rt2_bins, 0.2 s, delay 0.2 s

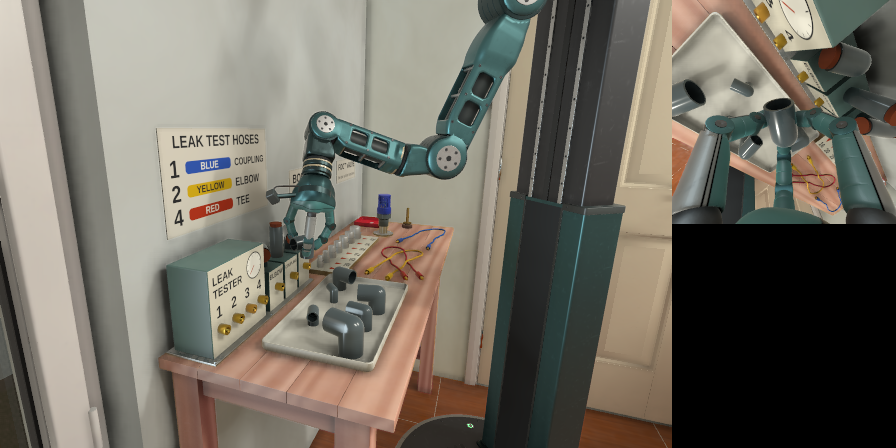R 497 -43 967, 9 -22 -97, -23 -95 20, 25, tips 0 -22 151, 17 10 150, -17 10 150. Base. Camera 648 741 1211, -26 -94 -24, -96 26 1

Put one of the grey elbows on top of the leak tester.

0 163 139 142 128 128 128 238 128 128 128 128 128 129 128 128 128 128 128 128
